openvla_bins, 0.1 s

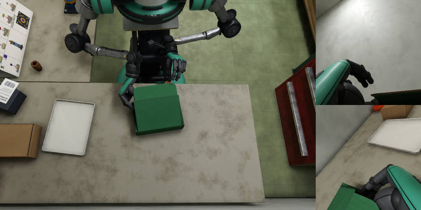R -110 6 1074, 44 86 25, -90 43 9, 0, tips 16 37 124, 25 51 126, 6 52 125, -10 43 56, -22 42 51. L 67 -122 1050, -8 99 -6, -42 3 91, 31, tips 15 -23 124, 24 -69 125, 6 -70 125, -10 -40 66, -22 -39 60. Base. Camera 1111, 3 -34 -94

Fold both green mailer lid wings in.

128 128 128 128 128 128 1 128 128 128 128 128 128 128 128 128 128 128 128 128 128 128 120 129 127 122 141 126 84 128 128 128 128 128 128 128 128 128 128 128 128 128 128 128 128 128 128
